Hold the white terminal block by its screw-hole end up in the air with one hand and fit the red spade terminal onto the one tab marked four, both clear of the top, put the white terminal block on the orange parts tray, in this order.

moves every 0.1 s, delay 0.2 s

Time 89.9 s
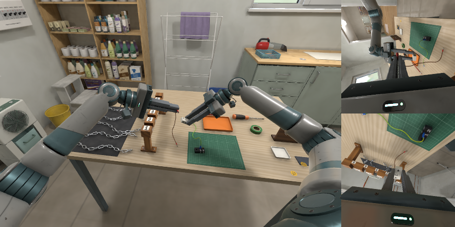C537 R522620389425566500511513401024e626596329 L511596381592533519466594498004e409595296

R492470452505489521500 L505509498517499488500
R494480469503492515500 L506509484511500492500
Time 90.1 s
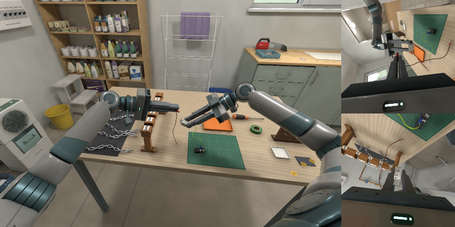C537 R520614378416553496517518403024e632596322 L511597384595522523475596510004e413603294

R496488485 L506507479
L504505481
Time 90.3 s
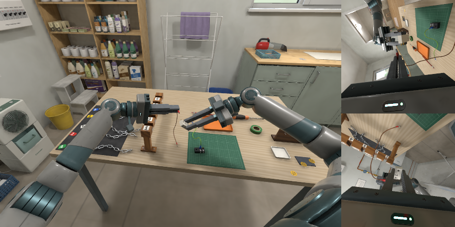C537 R519610371410544492520523405024e636598316 L512599384596514525481596519004e416610292

L502502487
hold
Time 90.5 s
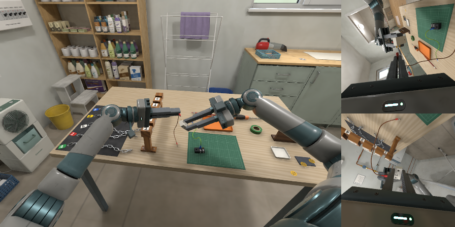C537 R518608369409540490521525405024e636601314 L513600381596511526483596522004e416615289

R500499499
hold
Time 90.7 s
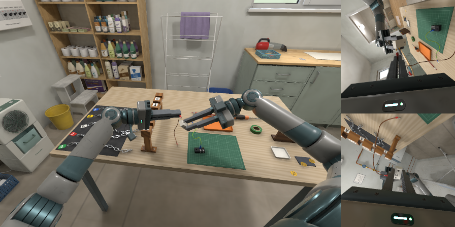C537 R518608369409539490521525406024e635601314 L513600379596511525484596522004e415617287

L500499498
hold
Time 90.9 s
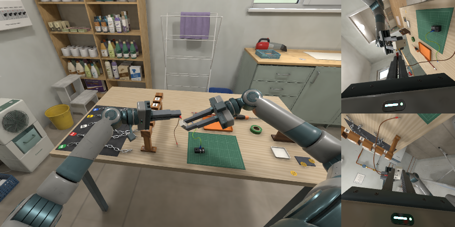C537 R518608369409539490521525406024e635601314 L513601379596511525484596522004e415617287

hold
L500499497
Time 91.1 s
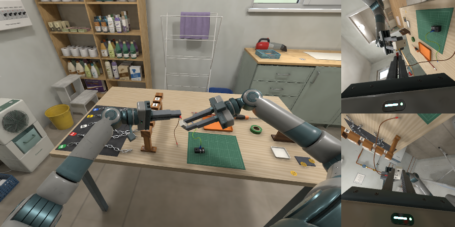C537 R518608369409539490521525406024e635601314 L513601379596511525484596522004e415617287

L500499496
L500500494
L500500493
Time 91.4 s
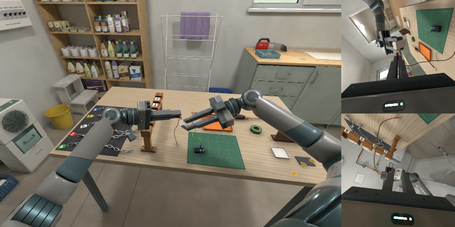C537 R518608369409539490521525405024e635601314 L513601379596511525484596522004e415617287

L500500494
L500500495
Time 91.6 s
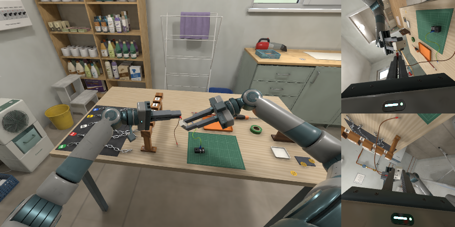C537 R518608369409539490521525405024e635601314 L513601378596511525484596522004e415617286

hold
hold
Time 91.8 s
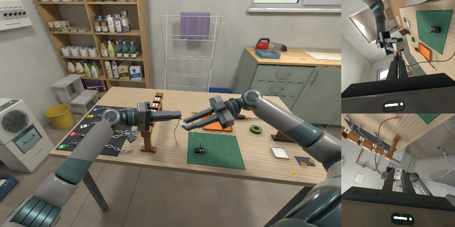C537 R518608369409539489522525406024e635601314 L513601377596511525484596522004e414618286

hold
L501499496
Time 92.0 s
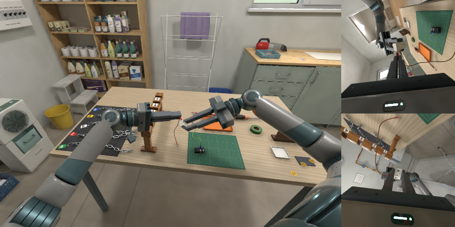C537 R518608369409539489522525406024e635601314 L513601377596511526484596522004e414618286

R499498501 L501499495
R499497503499501500500 L501500493
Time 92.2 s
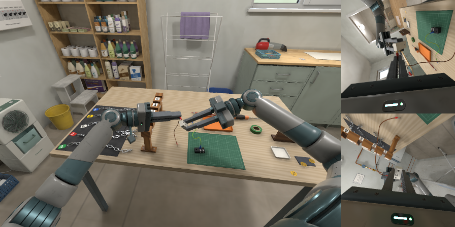C537 R518608368409539489522525406024e635601314 L513601377596511526484596522004e414618286

R498497504499502500500 L502500492
R498496506 L502500490
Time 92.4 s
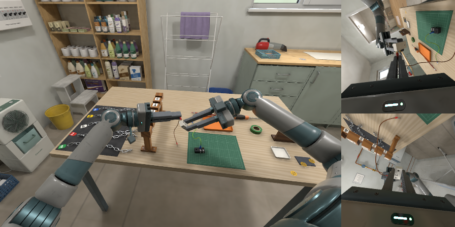C537 R518608368409539489522525406024e635601314 L513601377596511526483596522004e414618285

R498496507499503501500 L503501489
R498495509498504501500 L504501487
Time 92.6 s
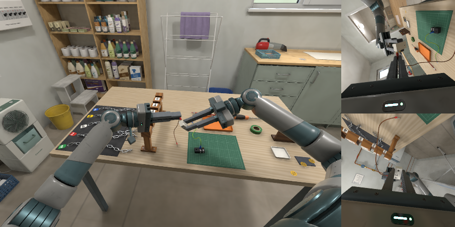C537 R518608369409540488523524406024e635601315 L513601377596510527483596522004e414619285

R498495510 L505502486
R498495511 L505502486
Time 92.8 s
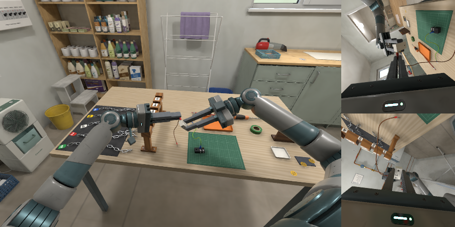C537 R518608369409540487524524406024e634601316 L513601376596510528483596522004e413619284

R498495511499506501500 L506502486
L506502486499504501500
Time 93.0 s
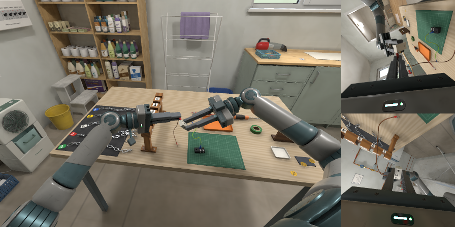C537 R518608369409539486524522406024e634602316 L513601376595510529483596522005e413620284

hold
hold
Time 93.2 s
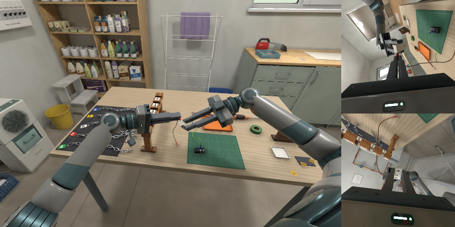C537 R518608369409539485525522406024e634602317 L513601376595510529483596522004e412620283

hold
R499496508 L506501490
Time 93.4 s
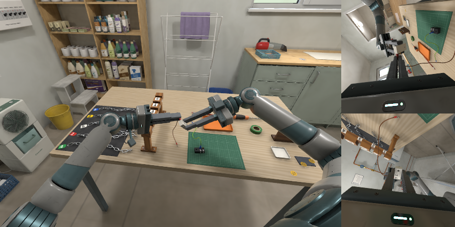C537 R518608369409539486524522405024e634602317 L513601375595510529483596522004e412620283

R500497506501505501500 L505500492
R501497502502504501500 L504499495
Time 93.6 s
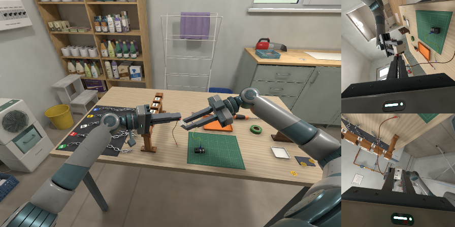C537 R518608369409539486524522405024e634602317 L513601375595510529483596522004e412620283

R501499498503503501500 L503499498e504493507
R501499496503502500500 L502498500
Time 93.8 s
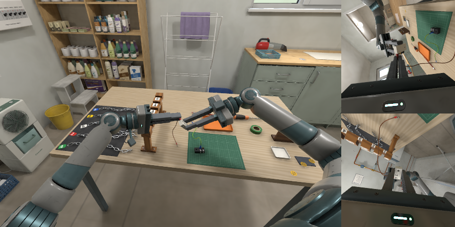C537 R518608369409539487523522405024e634602316 L513602376595511529483596522004e412620283

R501500494503501500500 L501498502
hold
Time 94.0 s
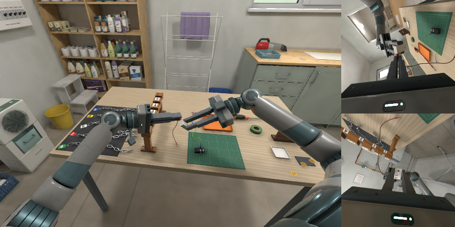C537 R518608369409539489522524405024e634602315 L514601375596511527483596522004e413619284

hold
hold
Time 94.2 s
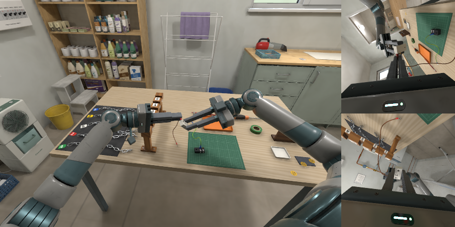C537 R518608369408539491520525405024e635601314 L514601375596511525483596522004e413618285

hold
hold
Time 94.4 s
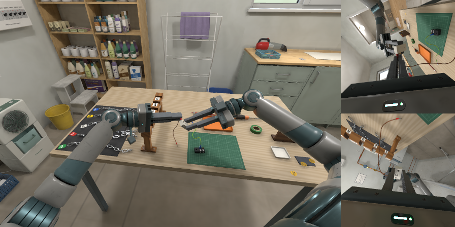C537 R519608369408539491520525405024e636601314 L514601375596511524483596522004e413618286

hold
R499499495 L498498501
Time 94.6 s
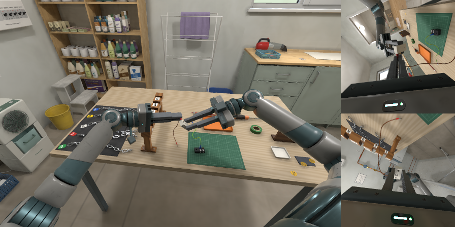C537 R519608369408539491520526405024e636601313 L514601375596511524483596522004e413618286

R499499496 L498498500501498500511
R499499497
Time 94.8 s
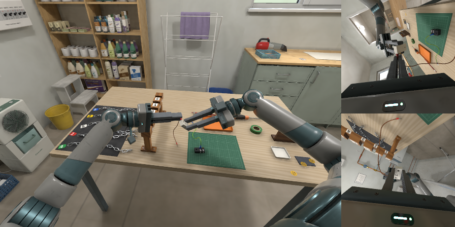C537 R519608369408539491520526405024e636601313 L514601375596511524483596522004e413618286

R499498499500499500500
hold
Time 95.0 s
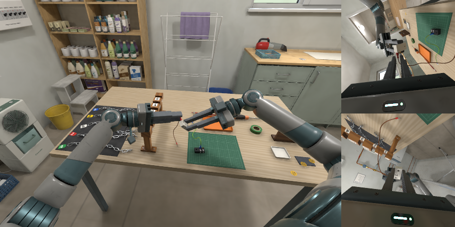C537 R518608368409539490521525406024e636601314 L514601376596511525483596522015e413618285

hold
L497498497
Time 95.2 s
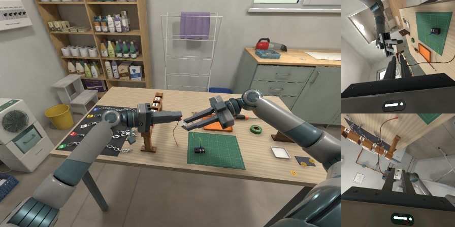C537 R518608369409539490522525406024e635602314 L514601376596511526483596522015e413618285

R500500499 L492498496
R504502504501499498500 L483496494
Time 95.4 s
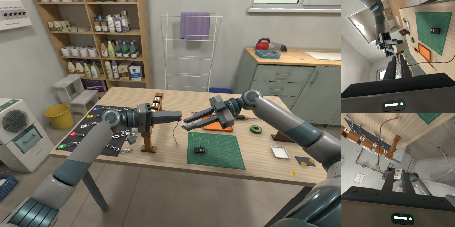C537 R518608369409539489522525406024e635602314 L514601376596511526483596522015e413618285

R509505510502497495500 L476495493
R519512524504492489500 L474493494
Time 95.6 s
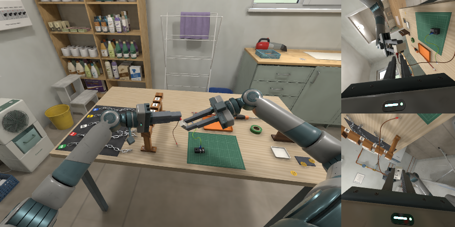C537 R518608369409539489522525406024e635602314 L512601375596511526483596522015e412618285

R529519536506489484500 L475493496
R537523546507486480500 L478492497
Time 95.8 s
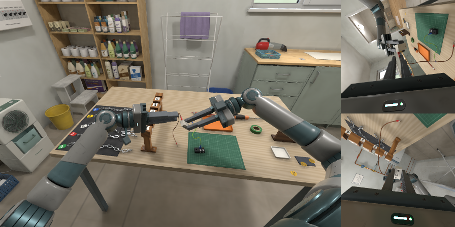C537 R520609371410542488524526406024e635601315 L509600375596511526483596522015e410619284

R541525550508485478500 L480492498
R542525551509485477500 L480491498
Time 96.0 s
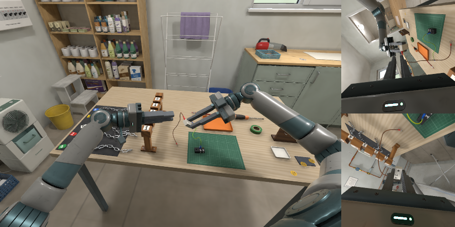C537 R525612377415550484533526409024e632599320 L505600374596511526483596522015e408618283

R543525552509485477500 L480491497
R543525552509485476500 L480491497
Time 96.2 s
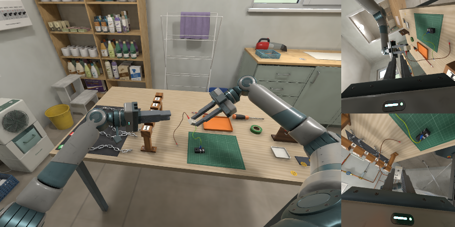C537 R531617385423560479543526414024e627598327 L502598374596511526483596522015e406618282

R543524553509485476500 L479492497
R543524553509485476500e455471542 L479491498
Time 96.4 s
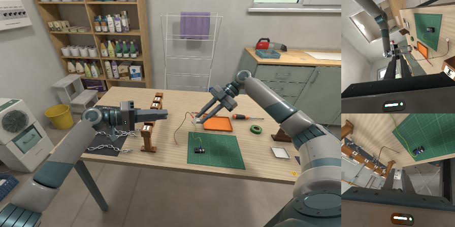C537 R538621394432570476553524419024e621596334 L499597374596511526483596522015e404617281

R544524553509485476500e454467540 L480491498
R545523553510485477500 L480491498
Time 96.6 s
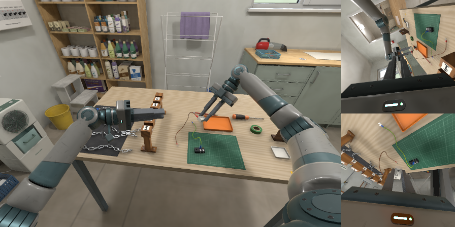C537 R545625403444578474563520425024e614594340 L495596374596511526483596522015e402617281

R544524552510485477500 L481492498
R541528547509486479500 L482493498
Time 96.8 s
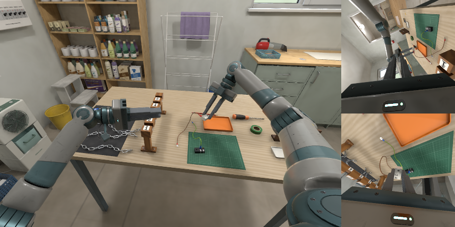C537 R552630411456586473571515431024e607589347 L492595373596511526483596522015e401616280

R536533539508488481500 L485493497
R529537527506491486500 L489494497
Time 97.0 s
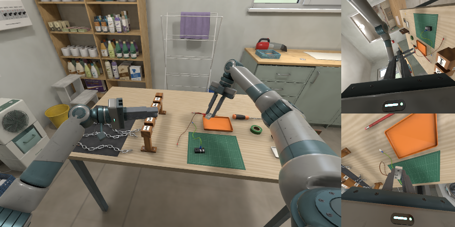C537 R559634420468591474578510438024e599584352 L489594373596511526483596522015e399615280

R521538516504494490500 L493496498
R514532507
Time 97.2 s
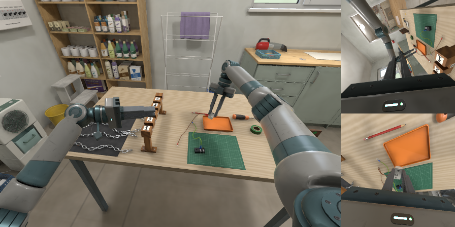C537 R564639426478594476582505443024e591581356 L487593373596511526483596522015e398615279

R507524502502498496500
R503514499
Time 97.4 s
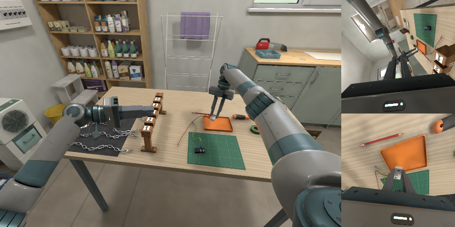C537 R568645429483596477584501446024e586580358 L486593373596511526483596522015e397614279

hold
R499502498501500500500
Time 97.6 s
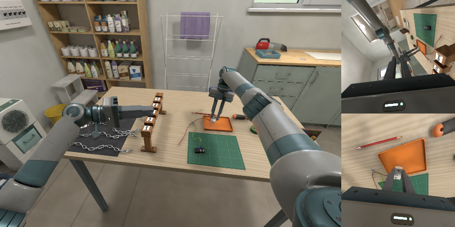C537 R569649429485596477584500446024e584581359 L486593373596511526483596522015e397614279

hold
hold
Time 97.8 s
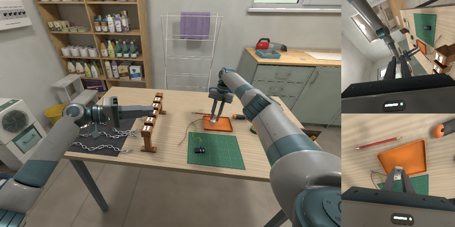C537 R569650429486596478585500447024e584582359 L486593373596511526483596522015e397614279

hold
hold
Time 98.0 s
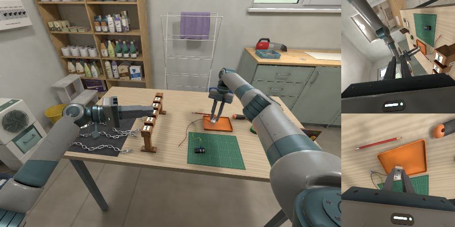C537 R569651429486596478585500447024e584582359 L486593373596511526483596522015e397614279

L500498498
R499498496
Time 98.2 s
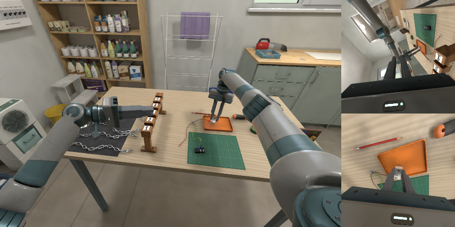C537 R569651429486596478585500447024e584582359 L486593373596511526483596522015e397614279

R499497496
hold
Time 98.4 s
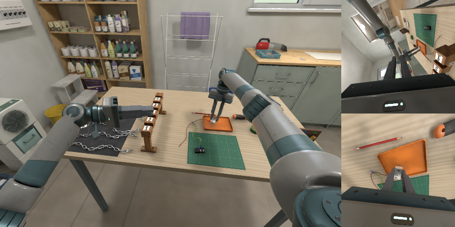C537 R569651429486596478585500447024e584582359 L486593373596511526483596522015e397614279

hold
hold
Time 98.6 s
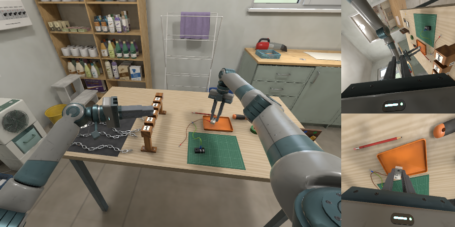C537 R569651429486596478585500447024e585583358 L486593373596511526483596522015e397614279

R500501497
R500504497
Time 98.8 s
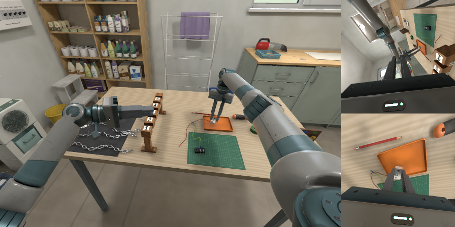C537 R569651429486596478585500447024e585583358 L486593373596511526483596522015e397614279

R500509497
R500512497
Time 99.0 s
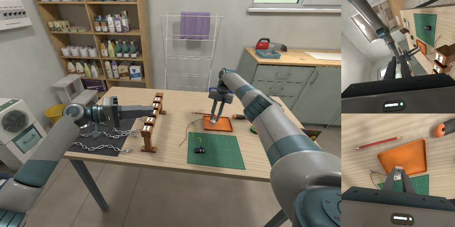C537 R569651429486596478585500447024e585583358 L486593373596511526483596522015e397614279

R500513497
R500512497
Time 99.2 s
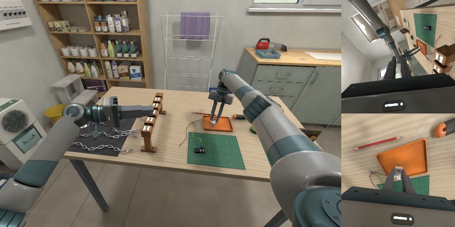C537 R569653429486596478585500447024e585583358 L486593373596511526483596522015e397614279

R499509498
R499506498
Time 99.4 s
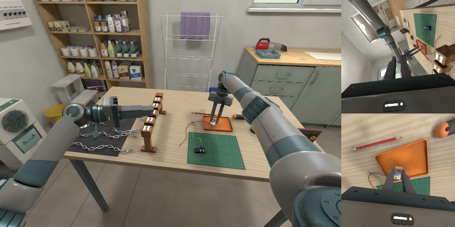C537 R569655429486596478585500447024e584584358 L486593373596511526483596522015e397614279

hold
R500500497
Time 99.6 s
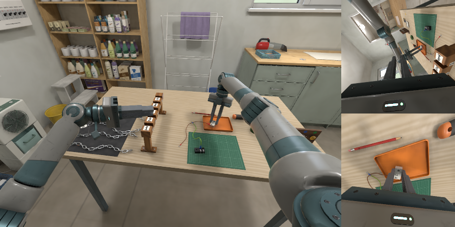C537 R569657429486596478585501447024e583585358 L486593373596511526483596522015e397614279

hold
hold
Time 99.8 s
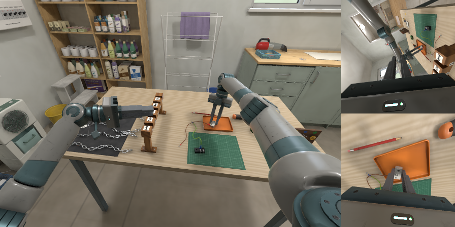C537 R569657429486596478585500447024e583585358 L486593373596511526483596522015e397614279

R500499497500500500516
R500498497
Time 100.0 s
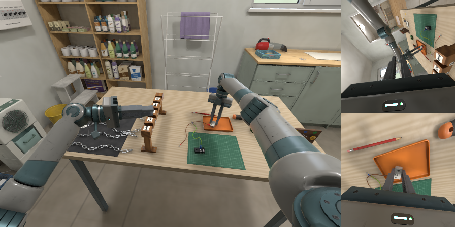C537 R569658429486596478585500447024e583585358 L486593373596511526483596522015e397614279

R499495497
R499491497
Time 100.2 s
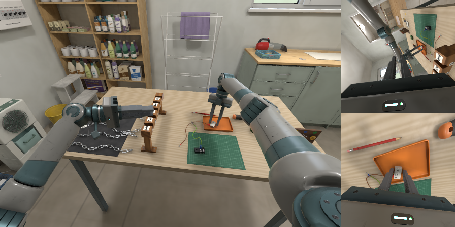C537 R569658429486596478585500447040e583585358 L486593373596511526483596522015e397614279

R499482497
R500473498
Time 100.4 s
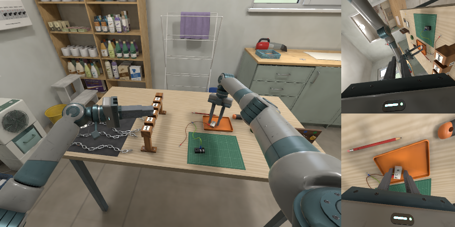C537 R569657429486596478585500447040e583585358 L486593373596511526483596522015e397614279

R502459500
R502448502
